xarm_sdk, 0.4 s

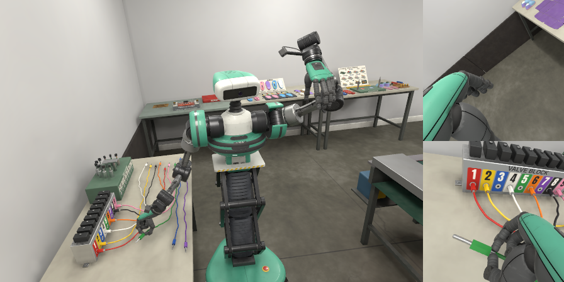R 330 -509 907, 33 -13 -93, -48 -88 -5, 0, tips 18 37 106, 19 54 108, 7 45 63, -10 43 56, -22 42 51. L 406 223 1500, 0 0 -100, -100 0 0, 96, tips 15 12 123, 21 -106 124, 4 -106 125, -13 -107 122, -28 -104 102. Base. Camera 1262 -183 1766, -91 3 -40, 7 99 -9
right.set_servo_cartesian([329.8, -508.8, 906.6, -177.2, -20.7, -29.5])
right.set_gripper_position(0)
right.move_thumb(17.7, 37.2, 106.1)
right.move_index(18.8, 54.3, 107.9)
right.move_middle(6.6, 45.1, 62.7)
right.move_ring(-10.4, 42.7, 55.7)
right.move_little(-22.1, 41.9, 50.9)
left.set_servo_cartesian([406.5, 222.9, 1499.9, 179.8, 0.0, -89.9])
left.set_gripper_position(850)
left.move_thumb(15.0, 12.0, 123.1)
left.move_index(21.1, -105.7, 124.2)
left.move_middle(4.0, -106.2, 125.3)
left.move_ring(-12.6, -106.9, 121.5)
left.move_little(-28.2, -104.4, 102.2)
base.move(0.0, 0.0, 0.0)

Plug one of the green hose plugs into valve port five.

right.set_servo_cartesian([287.3, -556.9, 910.7, -175.9, -20.6, -47.2])
right.set_gripper_position(3)
right.move_thumb(19.1, 51.0, 98.4)
right.move_index(22.0, 40.6, 99.0)
right.move_middle(6.6, 45.4, 62.8)
right.move_ring(-10.6, 42.9, 55.6)
right.move_little(-21.8, 42.1, 50.9)
left.set_servo_cartesian([406.4, 222.9, 1500.1, 179.8, 0.0, -89.9])
base.move(0.0, 0.1, 0.0)
